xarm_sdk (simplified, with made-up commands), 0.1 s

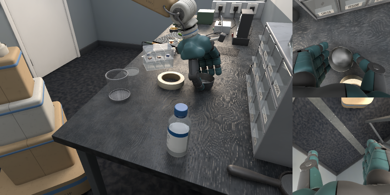R 662 -241 297, 0 0 -100, 0 100 0, 156, tips 0 -96 181, 43 93 184, 14 93 184, -14 93 184, -43 93 184. L 448 783 36, 25 30 -92, 59 -80 -10, 78, tips 0 53 180, 43 -51 184, 14 -51 184, -14 -51 184, -43 -51 184. Camera 952 325 402, -76 31 -58, 40 92 -3
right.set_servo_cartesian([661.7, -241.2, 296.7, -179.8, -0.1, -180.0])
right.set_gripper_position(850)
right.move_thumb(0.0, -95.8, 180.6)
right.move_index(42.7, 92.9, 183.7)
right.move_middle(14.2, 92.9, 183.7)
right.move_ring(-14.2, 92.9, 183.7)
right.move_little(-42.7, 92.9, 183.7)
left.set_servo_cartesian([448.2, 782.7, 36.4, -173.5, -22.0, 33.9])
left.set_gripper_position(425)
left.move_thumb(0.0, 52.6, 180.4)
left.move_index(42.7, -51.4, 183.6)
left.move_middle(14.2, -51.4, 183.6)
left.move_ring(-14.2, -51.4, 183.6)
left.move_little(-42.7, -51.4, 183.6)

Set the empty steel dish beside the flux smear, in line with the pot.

right.set_servo_cartesian([662.2, -240.5, 296.6, -179.8, -0.2, -180.0])
left.set_servo_cartesian([449.2, 779.7, 46.8, -174.6, -22.4, 34.4])
left.set_gripper_position(339)
left.move_thumb(0.0, 49.9, 180.4)
left.move_index(42.7, -49.2, 183.7)
left.move_middle(14.2, -49.2, 183.7)
left.move_ring(-14.2, -49.2, 183.7)
left.move_little(-42.7, -49.2, 183.7)
